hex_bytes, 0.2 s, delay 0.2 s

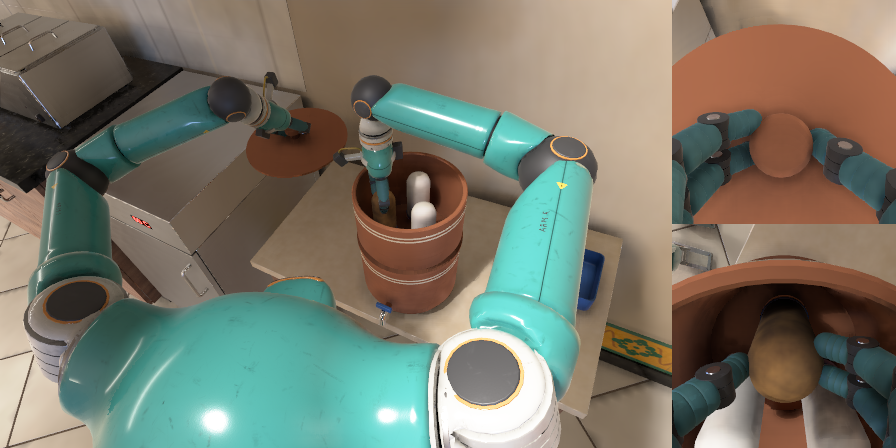R 9 606 593, 1 100 0, -6 0 100, 39, tips 0 -29 145, 12 27 146, -12 29 146. L -171 519 748, 25 74 62, 92 1 -38, 27, tips 0 22 145, 12 -22 146, -12 -22 146. Base. Camera 932, -11 75 66, 99 14 0

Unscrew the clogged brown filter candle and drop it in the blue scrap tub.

7F47F67FF8178062C3CE3800800800800800800800800800800800800800800800E6F800800800800800800800800800800800800
